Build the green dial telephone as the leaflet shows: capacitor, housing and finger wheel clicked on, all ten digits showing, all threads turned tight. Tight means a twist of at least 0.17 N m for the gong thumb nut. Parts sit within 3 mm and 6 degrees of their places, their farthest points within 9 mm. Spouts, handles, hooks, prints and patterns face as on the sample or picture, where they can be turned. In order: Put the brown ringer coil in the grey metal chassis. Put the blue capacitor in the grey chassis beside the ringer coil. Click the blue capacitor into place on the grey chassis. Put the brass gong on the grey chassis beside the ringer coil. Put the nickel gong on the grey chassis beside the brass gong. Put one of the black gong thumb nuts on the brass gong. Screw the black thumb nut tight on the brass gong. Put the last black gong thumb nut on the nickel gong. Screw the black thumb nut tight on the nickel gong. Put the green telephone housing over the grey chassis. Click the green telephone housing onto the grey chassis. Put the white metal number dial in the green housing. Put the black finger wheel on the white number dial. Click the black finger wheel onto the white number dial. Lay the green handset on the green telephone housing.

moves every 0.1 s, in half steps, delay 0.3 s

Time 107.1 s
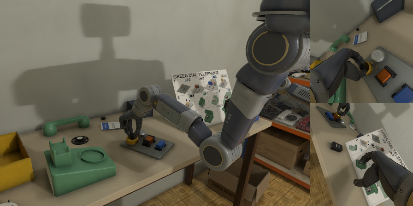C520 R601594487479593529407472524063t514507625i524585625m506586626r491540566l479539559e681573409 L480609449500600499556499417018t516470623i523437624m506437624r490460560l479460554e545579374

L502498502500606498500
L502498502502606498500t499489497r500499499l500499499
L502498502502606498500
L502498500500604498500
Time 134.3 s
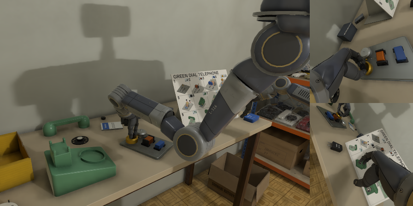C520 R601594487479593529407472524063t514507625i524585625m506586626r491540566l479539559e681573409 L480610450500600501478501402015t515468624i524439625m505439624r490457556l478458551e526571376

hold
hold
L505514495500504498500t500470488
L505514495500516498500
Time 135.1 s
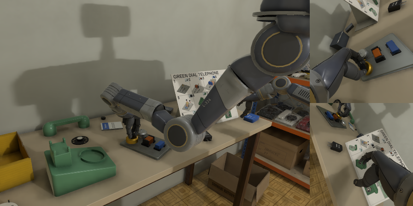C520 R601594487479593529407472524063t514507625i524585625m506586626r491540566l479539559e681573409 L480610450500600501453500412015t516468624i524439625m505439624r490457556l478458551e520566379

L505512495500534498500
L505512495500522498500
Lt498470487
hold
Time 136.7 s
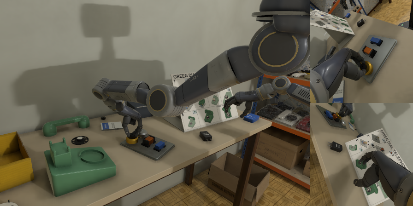C520 R601594487479593529407472524063t514507625i524585625m506586626r491540566l479539559e681573409 L480610451500600500411500454014t512468624i524438625m506441624r490457556l478458551e509549392

Li497517494m500508497
L502502498500500500500t501485495i499509497m500504498
L503506495500502500500t500501500i501500500m500501500
L505506493t500502500i500499500m500499500
L505504493t499503500i500498500m500497500
L503502493498490500500t499503500i500496500m500496500
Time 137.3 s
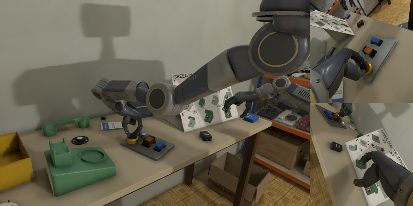C520 R601594487479593529407472524063t514507625i524585625m506586626r491540566l479539559e681573409 L480610451501600500411501454014t512468624i524437625m506440624r490457556l478458551e509549392

L503502493498470500500t500506500i500493500m500493500r500501502l500501501
L503502495500444500500t502505500i500493500m500493501r500503503l500501504
L504502497500418502500i499493500r500502506l500501503
L502502498500404500500t502501500i500498500r500501504l501501506
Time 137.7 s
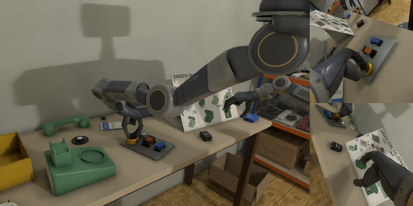C520 R601594487479593529407472524063t514507625i524585625m506586626r491540566l479539559e681573409 L480610450500600500414500449021t512472624i524435625m506437624r490457556l478458551e511554388

L502502498500400500500i500501500m500498501
L502502500500400500500r500500502
L502502500500400500500m500499501r500500502l500500502
L502502498498400500500r500500502
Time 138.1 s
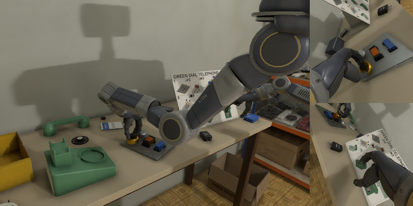C520 R601594487479593529407472524063t514507625i524585625m506586626r491540566l479539559e681573409 L480610450500600500452500412031t514476624i523428625m506431624r490460561l478460555e521567379

L502500498498400500500t501500501m500501501r500500502
L502500498500412502500r500500502
L502500498500432502500r500500502l501501501
L502500500500458500500m499503499
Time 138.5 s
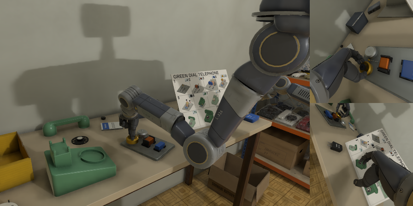C520 R601594487480593529407472524063t514507625i524585625m506586626r491540566l479539559e681573409 L480610450501600499535499406032t514476624i524430625m507428626r490459564l478460559e541578372

L500500500500482500500
hold
L502500498m500502499
hold
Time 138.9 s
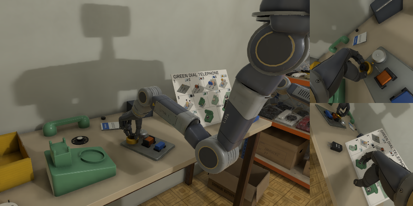C520 R601594487479593529407472524063t514507625i524585625m506586626r491540566l479539559e681573409 L480610450500600500571500429032t515476625i524430625m506429626r490460566l479461560e545579372

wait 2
L501498496
L503494495t500495500i500503501
Lt500494500i500504501m501500500
Lt500494500i500505500
Lt500495499i500507499m500499500
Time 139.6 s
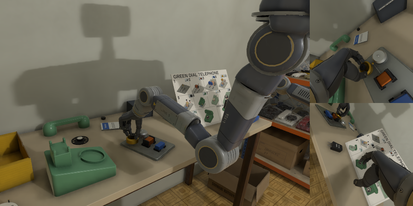C520 R601594487479593529407472524063t514507625i524585625m506586626r491540566l479539559e681573409 L480610450500600500572500431031t515476625i524430625m506430625r490460566l479461560e545579372

L500498498t500495499i500507499
Lt500499500i500501500
Lt501490497i499504499m500505499r500500499l500499498
Lt502480493i498509497m500509497r500500497l500500497
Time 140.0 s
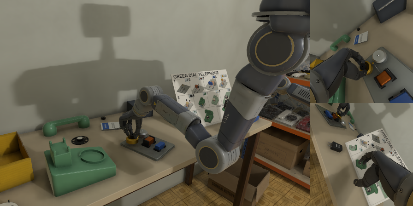C520 R601594487479593529407472524063t514507625i524585625m506586626r491540566l479539559e681573409 L480609449500600500572500431022t515470625i524436625m506430625r490460566l479461560e545579372

Lt503472488i498513495m500513495
Lt503472489i498515495r500500497l501500497
L498498498500502500500t503472488i497515494m499509496r500500497
Ll501499497
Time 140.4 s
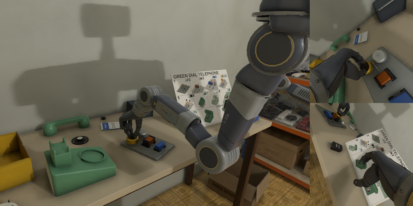C520 R601594487479593529407472524063t514507625i524585625m506586626r491540566l479539559e681573409 L481610449500600500572499431017t516467624i524436625m506435624r490460563l479461558e545579372

Lr500500497
Lm500509497l500500498
Lr500499497l500500498
L498498498
L498502498500502502500
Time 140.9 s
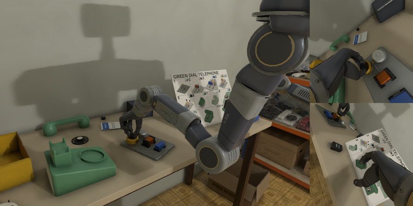C520 R601594487479593529407472524063t514507625i524585625m506586626r491540566l479539559e681573409 L481610449501600499571499430016t516467624i523436625m505436623r490460560l479460554e545579372

L498506498500506500500t502473489r499499498l500499499
L498510498500518500500
L498514498500530500500
L498516498500534500500t500472488m500508497r500499499l500499499
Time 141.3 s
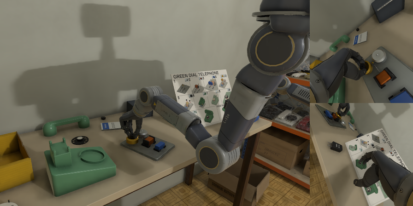C520 R601594487479593529407472524063t514507625i524585625m506586626r491540566l479539559e681573409 L481610449500600500570500428016t516467624i523437625m506436623r490459557l479460552e545579372

L498514498500534498500
L500514498500536498500
L500514500500534500500
L500512500498522500500t494473488i499516495m500505498r500499500
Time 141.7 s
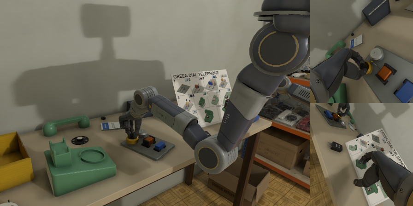C520 R602594487479593529407472524063t514507625i524585625m506586626r491540566l479539559e681573409 L480610449500600500551500414015t519467624i522436625m505438623r490458556l478459551e542578372

hold
hold
hold
L504514501500504498500
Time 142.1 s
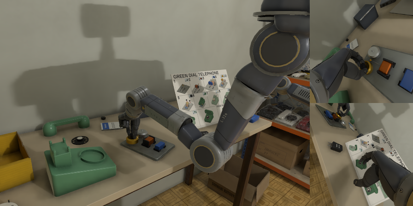C520 R601594487479593529407472524063t514507625i524585625m506586626r491540566l479539559e681573409 L480610449500600500537500407015t520467624i523435625m505439623r490457556l478458551e540578372

L504512501500512498500t496473488
L504512501498522498500
L504512501498526500500
L504512501498526500500
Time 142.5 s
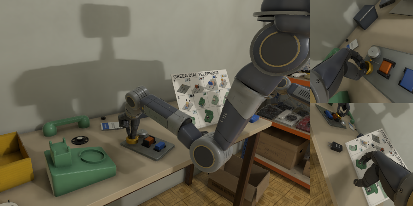C520 R601594487479593529407472524063t514507625i524585625m506586626r491540566l479539559e681573409 L480610449500600501534501406015t517467624i523435625m505439623r490457556l478458551e540578372

L506512501498526498500t495473488i499517494m501502499
L506514501498526498500
L506514501498518498500
hold
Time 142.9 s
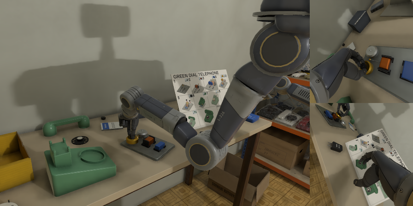C520 R601594487479593529407472524063t514507625i524585625m506586626r491540566l479539559e681573409 L480610449500600501517501401015t516467624i523435625m505440623r490457556l478458551e536576373

hold
L506512501498506500500
L506512501498518500500
L508512501498532498500
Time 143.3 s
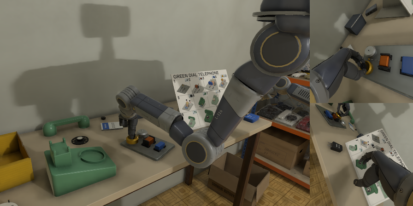C520 R601594487479593529407472524063t514507625i524585625m506586626r491540566l479539559e681573409 L479610449500600501511501401015t516467624i524436625m506439623r490457556l478458551e535576373

L508512501498538498500
L508512501498538498500i498515495
L508512499498538498500
L508512499498536498500
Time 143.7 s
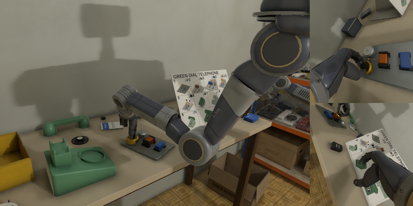C520 R601594487479593529407472524063t514507625i524585625m506586626r491540566l479539559e681573409 L479610449500600500496500400015t515467623i524436625m506439623r490457556l478458551e532575374

L510512500498524500500
L510512498498512500500
Lt494473488i497518494m500501500
hold
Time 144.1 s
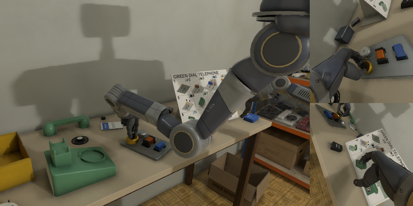C520 R601594487479593529407472524063t514507625i524585625m506586626r491540566l479539559e681573409 L479610450500600501472501404015t517467624i524434625m506440622r490457556l478458551e526571377

L510512500498506498500
L508514501498518498500
L508514501498532498500
L508512501498538500500
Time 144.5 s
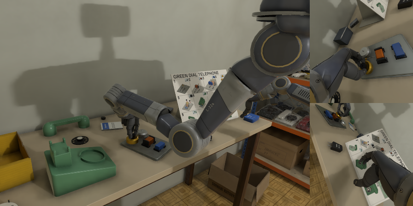C520 R601594487479593529407472524063t514507625i524585625m506586626r491540566l479539559e681573409 L479610449500600501471501404015t516467623i524435625m505440623r490457556l478458551e526570377

L510512498496538499500i498519494m501502499
L511512496496538499500t504476491
L511512492496536501500t513482493i498517495m500506497
L504508491498522502500t511490497i499508498
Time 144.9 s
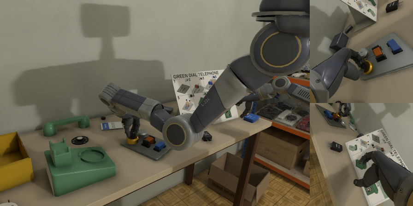C520 R601594487480593529407472524063t514507625i524585625m506586626r491540566l479539559e681573409 L479610451500600501449501414002t504456619i523437625m506441622r490457556l478458551e520566380

Lt508492497m499510496
L500500498500500500500t507491496i500505498m499511496
Lt507490496i499506499m499511496
Li499506498
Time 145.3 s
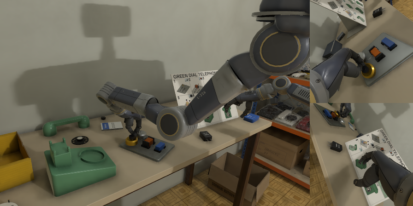C520 R602594487479593529407472524063t514507625i524585625m506586626r491540566l479539559e681573409 L480611450500600500435500424000t511446617i522449621m507439623r490457556l478458551e517562382

Lt506489495i499506498m499512495
Lt506488494i499507497
Lt506490495i499506498r500500499l500499499
L499496496t505498499i500501500m499507497r500499498l500499498
L499486496t505505502i501497502m500503499
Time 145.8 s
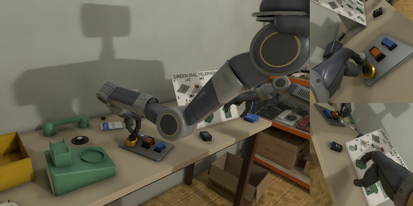C520 R601594487479593529407472524063t514507625i524585625m506586626r491540566l479539559e681573409 L480611451500600500436500423000t512446618i522451622m506440624r490457556l478458551e517562382

L502476498500496500500t504508503i501496502m500501500
L502476498500488500500t503515504i501491502m500497500r500502502l501502502
L503482495500482500500t503525505i503483503m500490501r500503508l501503507
L503486495500478500500t502528504i502481502m500487501
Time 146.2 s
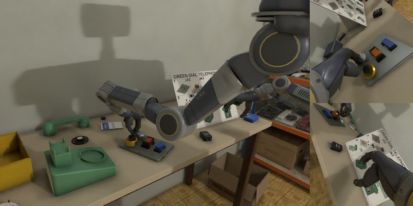C520 R601594487480593529407472524063t514507625i524585625m506586626r491540566l479539559e681573409 L480608450500600500437500422000t513449619i523449623m506440624r490456554l478457549e517563382

L501490496500476500500i500486501
L501492496500482500500t500510501
L502494498500488500500m500499500r500500502l500500502
hold
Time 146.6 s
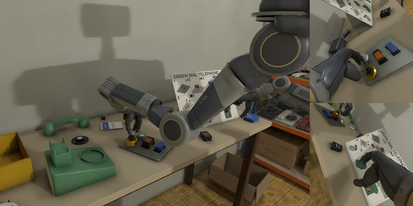C520 R601594487479593529407472524063t514507625i524585625m506586626r491540566l479539559e681573409 L480605449500600500450500413032t515476623i525430626m506428625r490459562l478461556e520566380

Lt500499501r500500502
Lt500499500i500500499r500500502l500500502
Lt500499500
hold
Lr500501501l501500501
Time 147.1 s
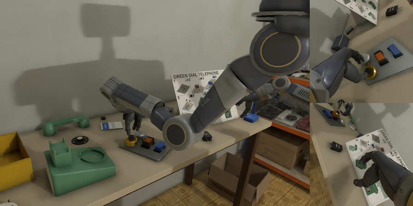C520 R601594487479593529407472524063t514507625i524585625m506586626r491540566l479539559e681573409 L480604449500600500455500411037t515479624i524428626m506427625r490459564l478461558e522567379

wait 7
L502500500
L504500501
hold
hold
L498500488
L496504478
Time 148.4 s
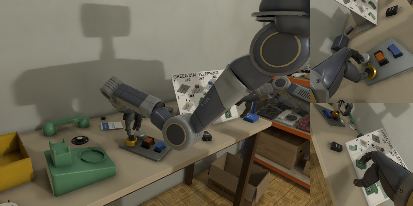C520 R601594487479593529407472524063t514507625i524585625m506586626r491540566l479539559e681573409 L480605450500600500455500411037t515479624i524428625m506427625r490460566l479461560e522567379

L496512478
L497516486
L499516494
L502514498
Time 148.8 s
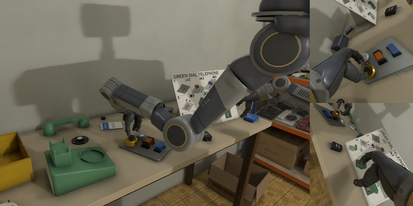C520 R601594487479593529407472524063t514507625i524585625m506586626r491540566l479539559e681573409 L480605447500600500455500411037t515479624i524428625m506427625r490460566l479461560e522568377

L502510500
hold
hold
hold
